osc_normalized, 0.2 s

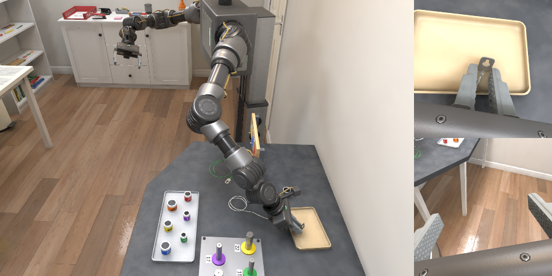R 518 -140 278, 7 90 -42, 95 7 30, 110. L -20 809 34, -65 19 -74, 28 96 0, 16. Camera 410 1380 877, -16 -79 -59, -98 20 0

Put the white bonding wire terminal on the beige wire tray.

[0.000, 0.000, 0.000, 0.000, 0.000, 0.000, -1.00, -0.046, 0.015, -0.028, 0.000, 0.000, 0.000, 0.80]
